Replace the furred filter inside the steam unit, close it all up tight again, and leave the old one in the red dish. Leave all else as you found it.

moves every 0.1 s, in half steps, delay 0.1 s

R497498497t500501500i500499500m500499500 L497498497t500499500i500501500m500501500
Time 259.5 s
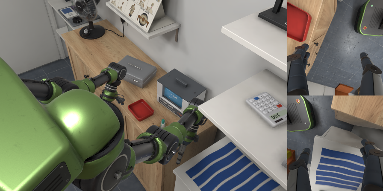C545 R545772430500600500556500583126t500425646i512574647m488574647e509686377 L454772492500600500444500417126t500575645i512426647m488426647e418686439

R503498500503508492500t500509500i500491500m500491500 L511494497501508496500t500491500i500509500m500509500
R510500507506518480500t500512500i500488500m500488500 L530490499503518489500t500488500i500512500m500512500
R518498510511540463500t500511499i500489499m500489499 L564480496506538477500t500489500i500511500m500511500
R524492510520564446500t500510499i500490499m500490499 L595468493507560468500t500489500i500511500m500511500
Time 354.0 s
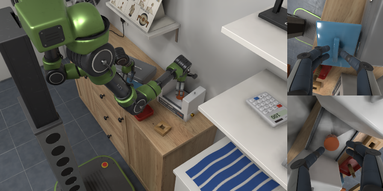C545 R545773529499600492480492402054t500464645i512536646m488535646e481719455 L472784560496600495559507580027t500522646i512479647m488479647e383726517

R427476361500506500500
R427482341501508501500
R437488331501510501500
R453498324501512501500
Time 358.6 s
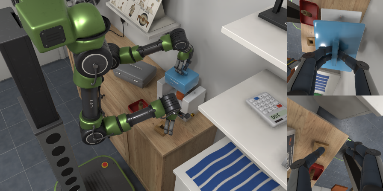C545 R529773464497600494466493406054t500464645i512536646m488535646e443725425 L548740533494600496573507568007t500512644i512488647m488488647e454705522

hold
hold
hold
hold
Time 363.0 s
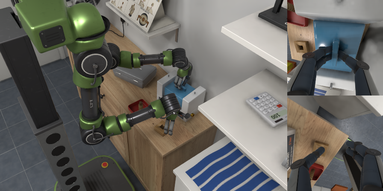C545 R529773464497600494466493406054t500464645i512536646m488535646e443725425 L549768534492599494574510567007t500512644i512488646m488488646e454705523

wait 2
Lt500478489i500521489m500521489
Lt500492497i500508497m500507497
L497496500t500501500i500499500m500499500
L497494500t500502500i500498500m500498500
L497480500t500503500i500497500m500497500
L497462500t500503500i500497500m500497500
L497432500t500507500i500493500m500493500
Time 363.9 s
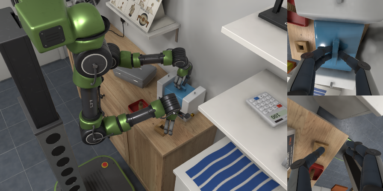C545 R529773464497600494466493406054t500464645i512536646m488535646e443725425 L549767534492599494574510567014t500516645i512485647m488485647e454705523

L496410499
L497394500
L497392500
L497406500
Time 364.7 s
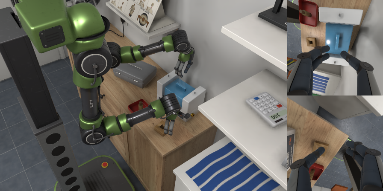C545 R529773464497600494466493406054t500464645i512536646m488535646e443725425 L549742534492599494574510567027t500523646i512478647m488478647e455704523

hold
hold
L475506500
L448516498
L405532498500496500500
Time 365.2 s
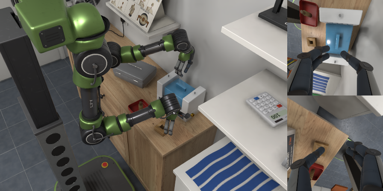C545 R529773464497600494466493406054t500464645i512536646m488535646e443725425 L548741534492599494574510567027t500523646i512478647m488478647e455704523

L371542498500492500500
L344546502500484500500
L330546511500478500500
L327542527500470500500
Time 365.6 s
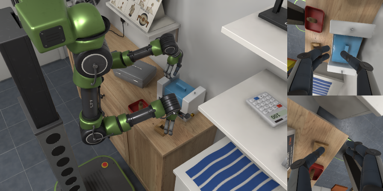C545 R529773464497600494466493406054t500464645i512536646m488535646e443725425 L531747534492600494571510570027t500523646i512478647m488478647e440715522

L330540544500464500500
L337536566500458500500
L344532584500454500500
L352528601501450501500
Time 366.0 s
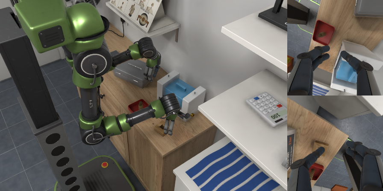C545 R529773464497600494466493406054t500464645i512536646m488535646e443725425 L504754539495600493557509581027t500523646i512478647m488478647e415724523

L361526612501450501500
L372526624501448501500
L381526632501448501500
L388526639503448500500
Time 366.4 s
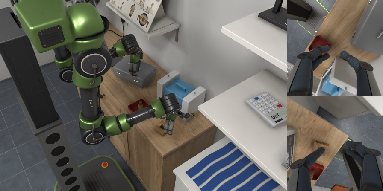C545 R529773464497600494466493406054t500464645i512536646m488535646e443726425 L482759557497600491533509594027t500522646i512478647m488478647e398726522

L392528644504448501500
L396530645504450501500
L399532648504450501500
L403534649503450500500
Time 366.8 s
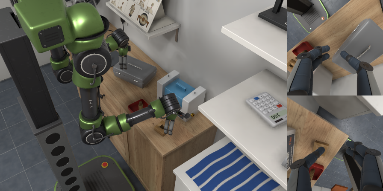C545 R529773464497600494466493406054t500464645i512536646m488535646e443726425 L462764582500600491501509600027t500523646i512478647m488478647e394726521

L405538651503450500500
L407542651504450501500
L407548651504452501500
L409554649503452503500
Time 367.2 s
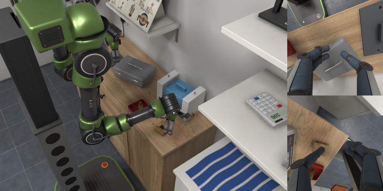C545 R529773464497600494466493406054t500464645i512536646m488535646e443726425 L447770606502600492474508596027t500523646i512478647m488478647e399726527

L412558649504456501500
L419562645504460501500
L427564637504468501500
L444554614501478501500
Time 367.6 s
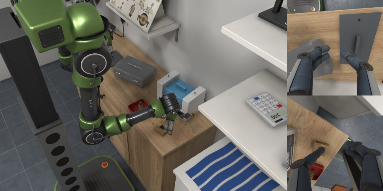C545 R529773464497600494466493406054t500464645i512536646m488535646e443726425 L434780629503600494452507587027t500523646i512478647m488478647e403724541

L461540589501488501500
L480520554
L491508525503498500500
hold
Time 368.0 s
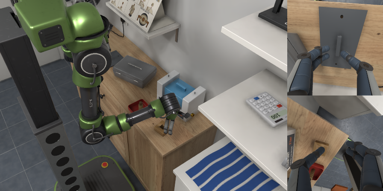C545 R529773465497600494466493406054t500464645i512536646m488535646e443725425 L427787643503600494445507583027t500523646i512478647m488478647e405721551

L500498500
hold
hold
L500498500
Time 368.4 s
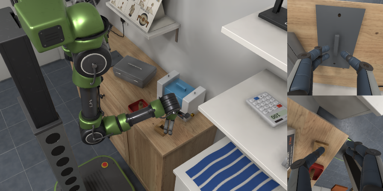C545 R529773464497600494466493406054t500464645i512536646m488535646e443725425 L427787643503600495445506583027t500522646i512478647m488478647e405721551

hold
L501498499
L503498497
hold
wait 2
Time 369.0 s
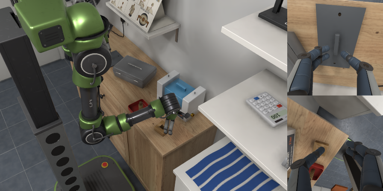C545 R529773465497600494466493406054t500464645i512536646m488535646e443725425 L428787643503600495445506583027t500522646i512478647m488478647e405721551

L499518499
L497538500
L496562499
L496572499
L497566497
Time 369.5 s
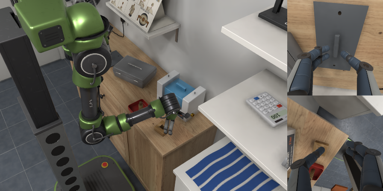C545 R529773464497600494466493406054t500464645i512536646m488535646e443725425 L428791644503600495445506583027t500523646i512478647m488478647e406720552

L500550497
L500528497
hold
hold
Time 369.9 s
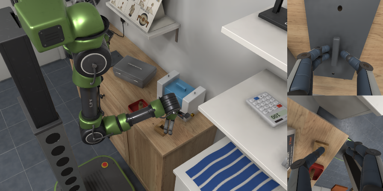C545 R529773465497600494466493406054t500464645i512536646m488535646e443725425 L428801644503600494445507583027t500522646i512478647m488478647e406720554

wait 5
L497498497
hold
hold
hold
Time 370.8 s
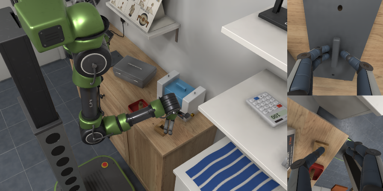C545 R529773465497600494466493406054t500464645i512536646m488535646e443725425 L427802643503600495445506583027t500522646i512478647m488478647e406720554

hold
Lt500494500i500506500m500505500
L500496497
Lt500494500i500506500m500505500
L500498497t500494500i500506500m500505500
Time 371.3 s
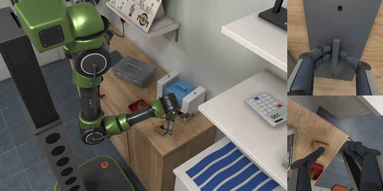C545 R529773465497600494466493406054t500464645i512536646m488535646e443725425 L427801643503600495445506583017t500517646i512484647m488483647e406720554

Lt500499500i500506500m500505500
Li500501500m500505500
Lt500492497i500506498m500505498
L499496499t500478490i500515493m500513494
L499478499t500468481i500523488m500521489
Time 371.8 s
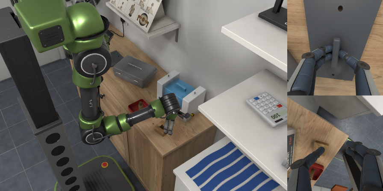C545 R529773464497600494466493406054t500464645i512536646m488535646e443725425 L427801643503600495445506583013t500516646i512486647m488486647e406720554

L499452499t500466479i500526486m500525487
L500410494t500468480
L501374484t500469481i500527486
L504350465
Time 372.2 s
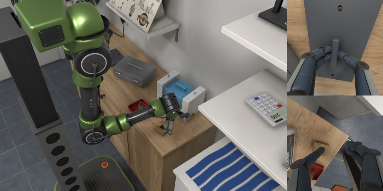C545 R529773465497600494466493406054t500464645i512536646m488535646e443725425 L427793643503600495445506583009t500513644i512486647m488486646e405721551

L509344443500502500500
L515354415500504500500
L520372390500506500500
L529398364499510501500
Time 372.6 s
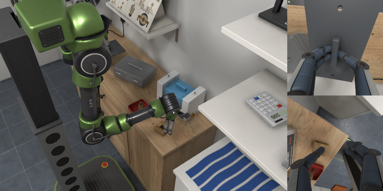C545 R529773465497600494466493406054t500464645i512536646m488535646e443725425 L429770634503600496446506584009t500513644i512486647m488486646e403724541

L535422347499514501500
L542444338499518501500
L549462333497520500500
L556474335499524499500
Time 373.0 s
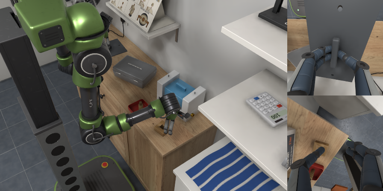C545 R529773464497600494466493406054t500464645i512536646m488535646e443726425 L435757611502600496452505588009t500513644i512486647m488486646e397726526

L563484336499526499500
L573490341499530499500
L581492343497532500500
L593494349497538500500
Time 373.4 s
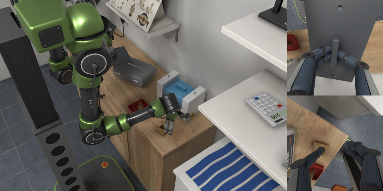C545 R529773464497600494466493406054t500464645i512536646m488535646e443726425 L445754585502600496466505594009t500513644i512486647m488486646e389726516

L601494355497540500500
L614492365497544500500t500470482m500526486
L624490375499546499500
L635486386499550499500
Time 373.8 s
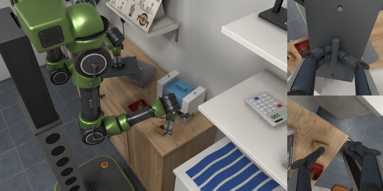C545 R529773464497600494466493406054t500464645i512536646m488535646e443726425 L462753562500600495487505599009t500513644i512486647m488486646e389726519

L642486396499552499500
L652484409499554499500
L657484420499554499500
L664482433499556499500
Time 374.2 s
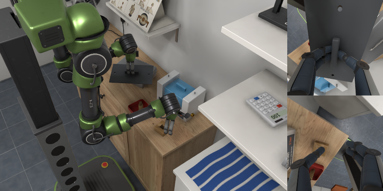C545 R529773464497600494466493406054t500464645i512536646m488535646e443726425 L481752548498600495512505599009t500513644i512486647m488486646e400726522

L667484444499556499500
L673486456499554499500
L674490463499552499500
L675494473499552499500
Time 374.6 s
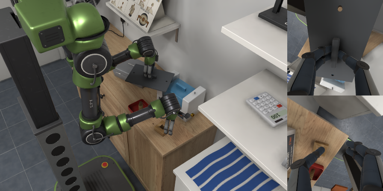C545 R529773464497600494466493406054t500464645i512536646m488535646e443725425 L508750538496600495541506591009t500513644i512486647m488486646e421722522

L673500478499550499500
L658506487500546497500
L637512491500538497500
L595518496499526496500
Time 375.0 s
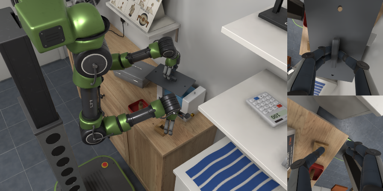C545 R529773464497600494466493406054t500464645i512536646m488535646e443725425 L538750534494600496566507574009t500513644i512486647m488486646e447710522

L555522499499516496500
L523518500
hold
hold
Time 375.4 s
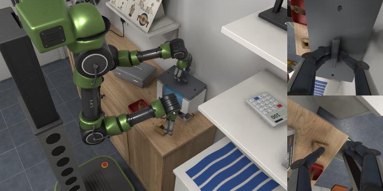C545 R529773464497600494466493406054t500464645i512536646m488535646e443725425 L548753534495600496573507568009t500513644i512486647m488486646e452707522

hold
Lt500470483i500528485
hold
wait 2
L496496501
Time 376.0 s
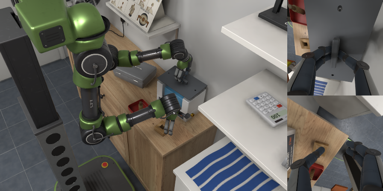C545 R529773464497600494466493406054t500464645i512536646m488535646e443725425 L548754534496600496573506568009t500513645i512487647m488486646e452707522

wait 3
L497504503499500504500
L499512504496498507500
L499518504496498507500
L499520501
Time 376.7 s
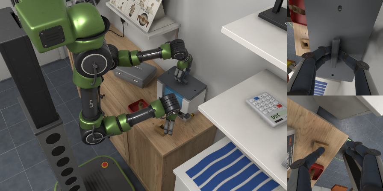C545 R529773464497600494466493406054t500464645i512536646m488535646e443725425 L548755534493600495573509568009t500513645i512487647m488486646e453706523

L497522500
L497520500
hold
L497506500
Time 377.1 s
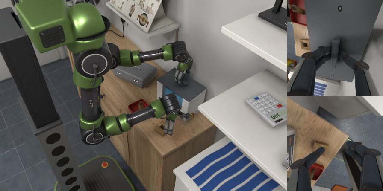C545 R529773464497600494466493406054t500464645i512536646m488535646e443725425 L548759534492599494572510568009t500513645i512487647m488486646e453706523

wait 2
Lt500477489i500522490m500521490
L497498500t500492497i500508497m500507497
Lt500501500i500499500m500499500
L497494500t500502500i500498500m500498500
L497476500t500503500i500497500m500497500
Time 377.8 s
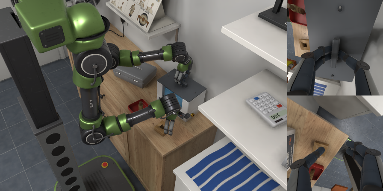C545 R529773464497600494466493406054t500464645i512536646m488535646e443725425 L548759534492599494572510568014t500515645i512484647m488484647e453706523

L493450499t500503500i500496500m500497500
L476424487t500512500i500488500m500489500
L449410471t500520500i500481500m500481500
L411424450t500519500i500482499m500482500
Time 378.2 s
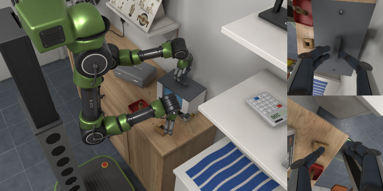C545 R529773464497600494466493406054t500464645i512536646m488535646e443725425 L547751533492600494572510568029t500523645i512477647m488478647e453706523

L380444433
L360464422
L359472420i500498500
L379480432
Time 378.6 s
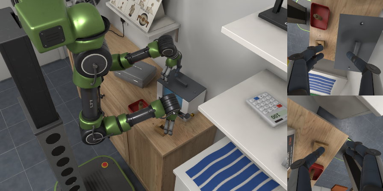C545 R529773464497600494466493406054t500464645i512536646m488535646e443725425 L526742521493600494572509568059t500539645i512462646m488463647e437716518

L408486450m500499500
L445492470
hold
hold
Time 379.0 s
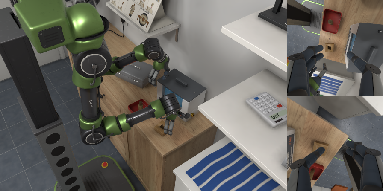C545 R529773464497600494466493406054t500464645i512536646m488535646e443726425 L515740515493600494572509568060t500539645i512462646m488462647e429720516

hold
hold
hold
hold
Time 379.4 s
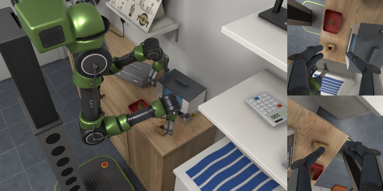C545 R529773464497600494466493406054t500464645i512536646m488535646e443725425 L515740515492600494572510568060t500539645i512462646m488462647e429720516

hold
hold
hold
hold
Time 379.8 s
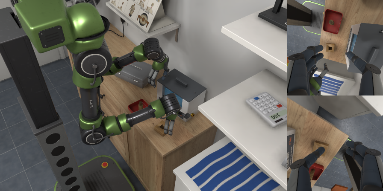C545 R529773464497600494466493406054t500464645i512536646m488535646e443725425 L515740515492599494572510568060t500539645i512462646m488462647e429720516

hold
hold
hold
hold
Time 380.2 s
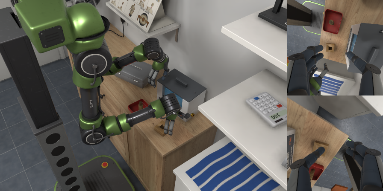C545 R529773464497600494466493406054t500464645i512536646m488535646e443725425 L515740515492599494572510568060t500539645i512462646m488462647e429720516

done
